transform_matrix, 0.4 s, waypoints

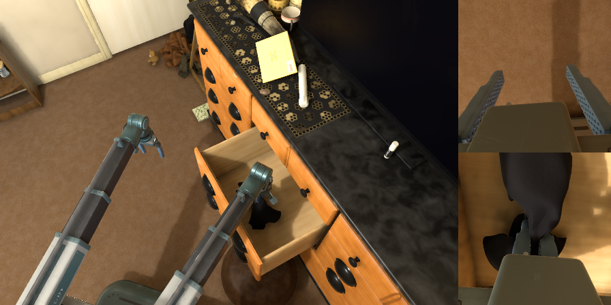R 706 -349 471, 0 0 -100, 71 -70 0, 8. L 793 170 471, 0 0 -100, 0 -100 0, 80. Camera 177 -456 1755, 48 20 -86, 30 -95 -5
right matrix: 0.704 0.710 0.000 0.706 0.710 -0.704 -0.005 -0.349 -0.003 0.004 -1.000 0.471; gripper: 0.008
left matrix: 1.000 0.000 -0.002 0.793 0.000 -1.000 0.001 0.170 -0.002 -0.001 -1.000 0.471; gripper: 0.080

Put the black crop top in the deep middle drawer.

right matrix: 0.704 0.710 -0.001 0.706 0.710 -0.704 -0.005 -0.349 -0.004 0.003 -1.000 0.471; gripper: 0.077
left matrix: 1.000 0.000 -0.001 0.793 0.000 -1.000 0.001 0.170 -0.001 -0.001 -1.000 0.470
